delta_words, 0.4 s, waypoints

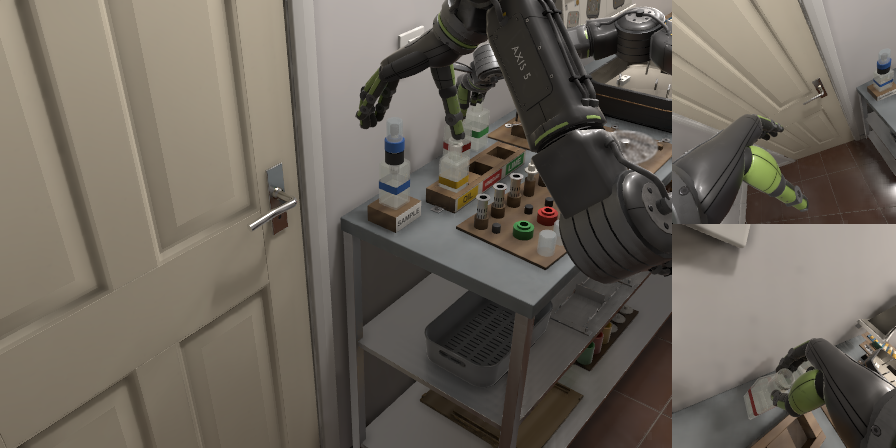R 266 700 1546, -15 98 14, 6 -13 99, 24, tips 15 26 124, 24 65 126, 6 66 125, -10 40 65, -21 39 59. L 88 389 838, 0 100 0, 86 0 -52, 96, tips 15 12 123, 21 -106 124, 4 -106 125, -13 -107 122, -28 -104 102. Base. Camera 831, -2 54 84, 100 4 0

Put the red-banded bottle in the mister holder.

R right 3 up 37 near 9 ccw 2 close 16t501511497i499493498m500494498r500500495l501501497 L right 0 B500500500
